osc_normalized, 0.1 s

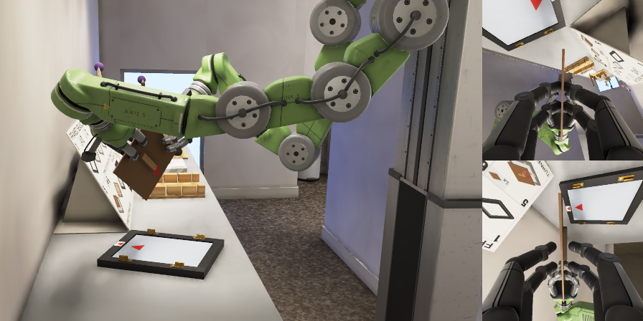R 498 -211 255, 56 48 -68, -79 55 -27, 18, tips 19 -17 146, 18 17 147, -18 16 146, -18 -17 147. L 567 -111 258, -33 -76 -56, 80 -54 26, 0, tips 18 6 146, 18 -7 146, -18 -7 146, -18 6 146. Base. Camera 489 1090 510, -14 -96 -23, -99 13 4

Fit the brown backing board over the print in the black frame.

[-0.038, -0.033, 0.044, 0.000, 0.000, 0.000, 0.72, 0.000, 0.000, 0.000, 0.000, 0.000, 0.000, 0.000, 0.000, 0.000, 0.000, 0.000, 0.000, 0.000, 0.000, 0.000, 0.000, 0.000, 0.000, 1.00, 0.000, 0.000, 0.000, 0.000, 0.000, 0.000, 0.000, 0.000, 0.000, 0.000, 0.000, 0.000, 0.000, 0.000, 0.000]
